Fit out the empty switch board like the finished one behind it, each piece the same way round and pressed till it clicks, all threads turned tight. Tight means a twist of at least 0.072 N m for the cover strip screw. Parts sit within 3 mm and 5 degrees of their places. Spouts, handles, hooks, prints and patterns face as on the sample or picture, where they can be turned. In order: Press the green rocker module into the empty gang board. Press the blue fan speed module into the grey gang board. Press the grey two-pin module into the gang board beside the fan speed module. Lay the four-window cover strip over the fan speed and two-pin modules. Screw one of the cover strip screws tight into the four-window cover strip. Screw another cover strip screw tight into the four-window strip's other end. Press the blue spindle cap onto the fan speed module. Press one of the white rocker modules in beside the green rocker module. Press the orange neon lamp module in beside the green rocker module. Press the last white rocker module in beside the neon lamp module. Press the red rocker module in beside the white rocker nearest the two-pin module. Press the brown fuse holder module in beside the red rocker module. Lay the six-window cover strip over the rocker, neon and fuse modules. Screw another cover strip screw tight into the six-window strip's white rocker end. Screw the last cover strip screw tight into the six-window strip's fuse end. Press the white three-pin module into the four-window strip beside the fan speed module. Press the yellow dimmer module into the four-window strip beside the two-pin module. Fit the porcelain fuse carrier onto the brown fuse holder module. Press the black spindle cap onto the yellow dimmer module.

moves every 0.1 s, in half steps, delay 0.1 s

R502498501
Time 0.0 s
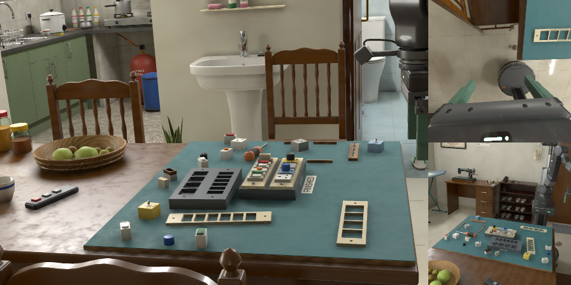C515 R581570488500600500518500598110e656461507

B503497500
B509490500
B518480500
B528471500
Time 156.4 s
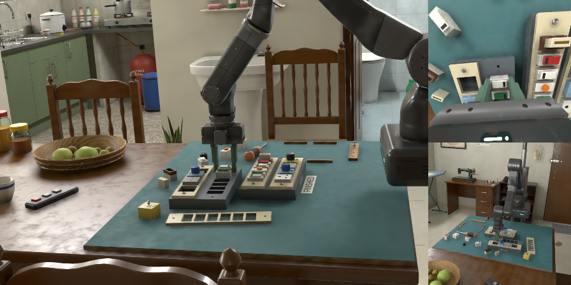C515 R502627652500600500598500480039e541489625

hold
hold
hold
R503494500
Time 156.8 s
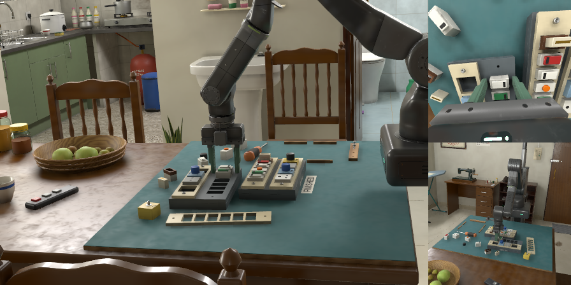C515 R502628652500600500598500480056e541489625

R503486500
R502474504500498500500
R502460513500492500500
R503460539500478500500
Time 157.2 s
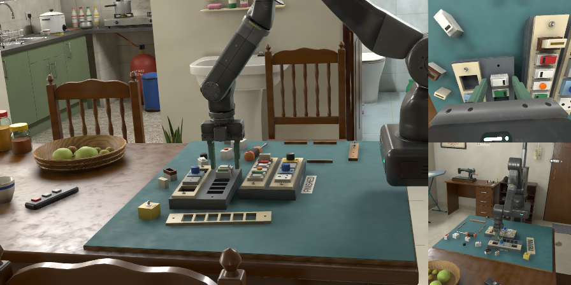C515 R502624652500600500598500482056e542487625

R504472572500458500500
R504488600500440500500
R504496619500430500500
R506498629500424500500
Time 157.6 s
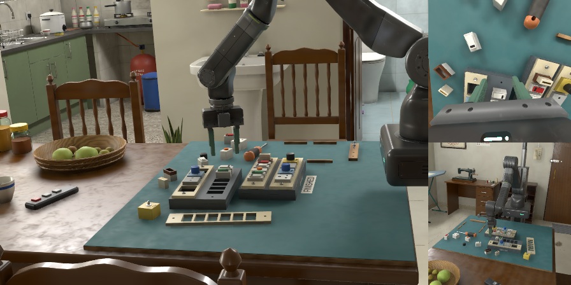C515 R502619669500600500599500516056e546485633

R506498629500422500500
R507498621502426501500
R506498613502432501500
R505504593503444500500
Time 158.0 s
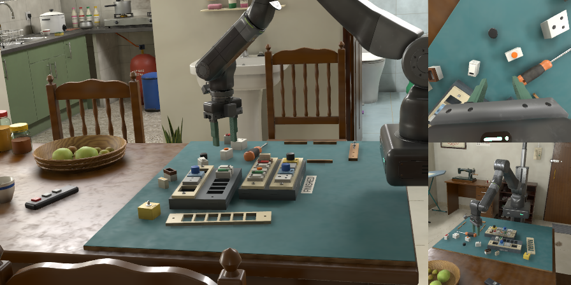C515 R503619697500600500575500566056e548492649

R502514565503460500500
R501518535500476500500
R503518515500488500500
R502514504
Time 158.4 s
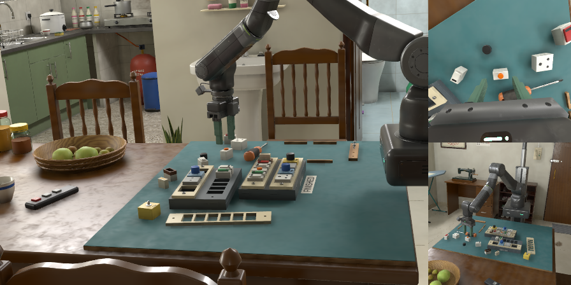C515 R504622710500600499556500583056e548499658

hold
hold
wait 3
R501496496
hold
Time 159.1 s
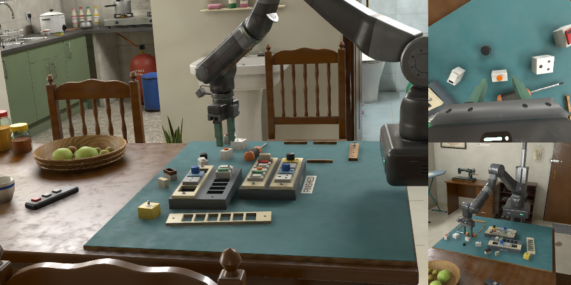C515 R504624710500600500555500584056e548501659

R500498497
hold
hold
R501510498
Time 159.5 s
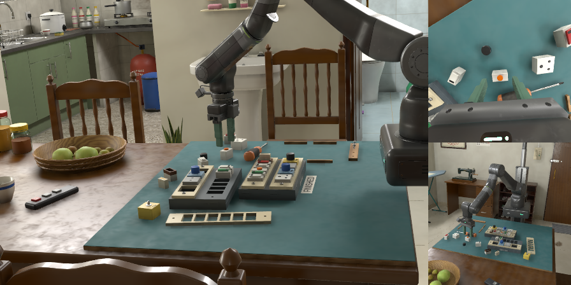C515 R503624710500600500555500584056e548501659

R501524498
R501532498
R501530498
R501520498
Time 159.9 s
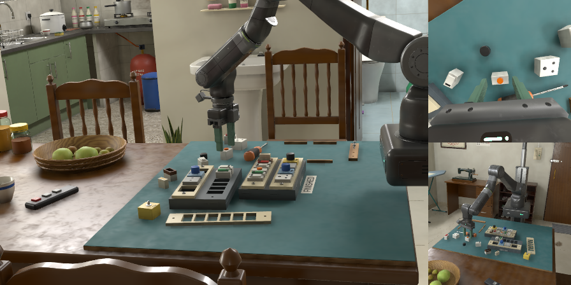C515 R503628710500600500555500584056e546504660

R501510498
hold
hold
hold
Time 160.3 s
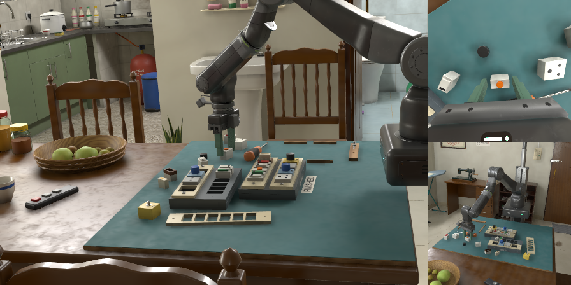C515 R503631710500600500555500584056e546506661

R501498498500500500460
R501498498500500500460
R501498498500500500460
hold
R503498497502500501460
R503498497502500501490
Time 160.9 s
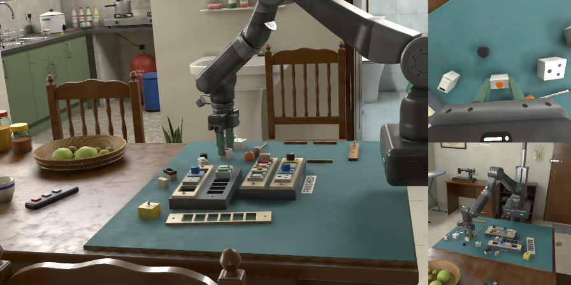C515 R503631710500600500555500584039e546506661

R501494496500500500490
R500488494500502500490
R500472479500510500500
R499452452500522500500
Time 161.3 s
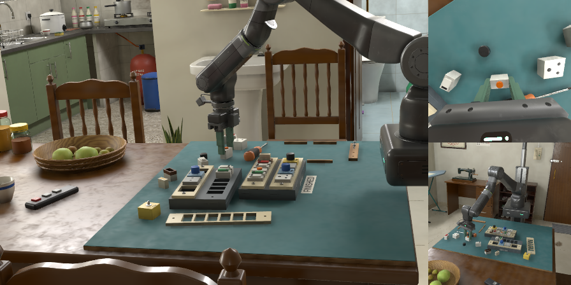C515 R503630709500600500556500583039e546505660

R495438420500536500500
R494438393500550500500
R494454374500558500500
R492474367500560500500
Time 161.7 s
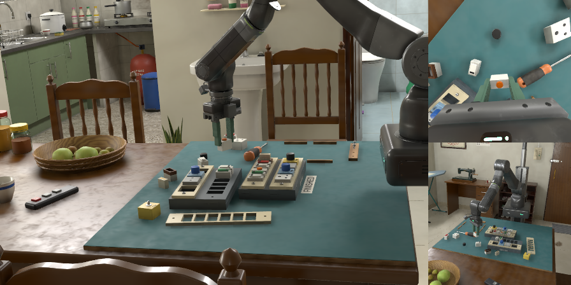C515 R502618690500600501578500562039e548492649

R492490367498562499500
R492496367498564499500
R492498370500562500500
R494498374499560502500
